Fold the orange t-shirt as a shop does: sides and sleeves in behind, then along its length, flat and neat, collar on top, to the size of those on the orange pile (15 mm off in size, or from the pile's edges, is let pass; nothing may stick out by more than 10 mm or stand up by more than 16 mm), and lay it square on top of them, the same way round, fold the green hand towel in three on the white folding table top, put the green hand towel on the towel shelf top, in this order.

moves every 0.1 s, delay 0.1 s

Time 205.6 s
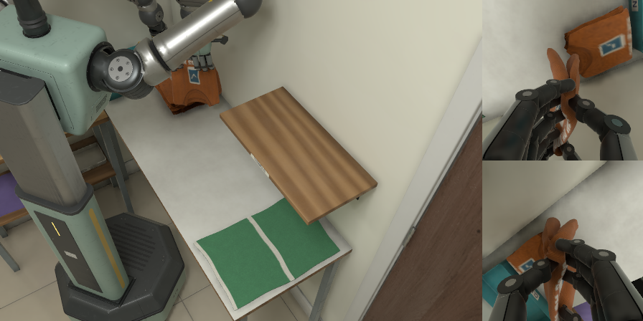C552 R476779570512599510503509400004t500487645i523500645m500508648r477501645e506674510 L448779570521597510497491600004t500515644i523506644m500494647r477502646e369689592

R501501506499487496500e501510507 L503502493498487497500e506503497
R501503506499488497500 L504503493498488497500
R501504507499488497500 L503504494499488497500
R500504506499489496500 L503504494499489497500
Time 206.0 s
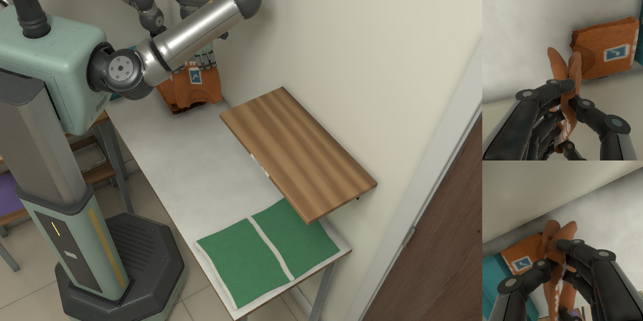C552 R477780573515598511520507402004t500487645i523500645m500508648r477501645e506676512 L449780567523597512480493598004t500515644i523506644m500494647r477502646e371688591

R499504505499489496500 L502505494499489497500
R499505505499489497500 L502505495499489497500
R499506504499490497500 L502506496499490498500
R499507503499492497500 L502507496499492498500
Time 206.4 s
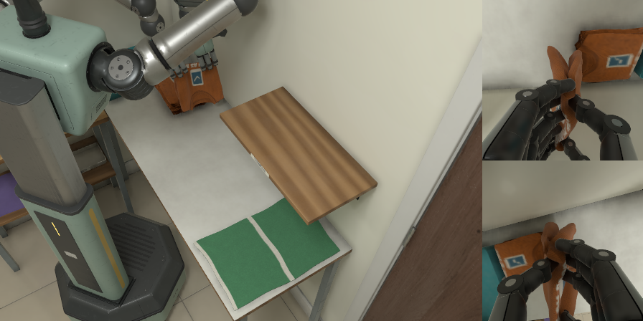C552 R477783576518598512538504408004t500487645i523500645m500508648r477501645e504676516 L452783565525596514461496592004t500515644i523506644m500493647r477502646e373691590

R499509503499493498500e500510508 L501509497499493498500
R498512503499494498500e503518508 L500513498499494498500
R498516502500495499500e501516508 L500517498499495499500
R498517502500496499500e499512508 L500517498499496499500
